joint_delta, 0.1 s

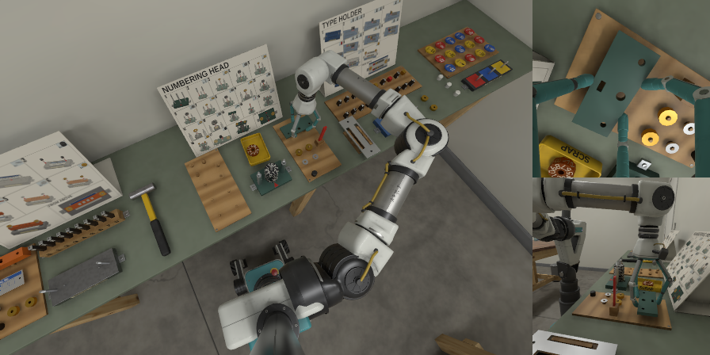R joints 122 57 -115 82 -77 88 14, 598 -346 41, 0 0 -100, -99 -14 0, 64, tips 0 -47 199, 30 19 199, -27 19 199. Torso joints 251. Camera 143 -30 868, 34 -12 -93, -35 -94 0

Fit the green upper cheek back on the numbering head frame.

R549488501484523548495485t500513498i498492499m503489499 T501
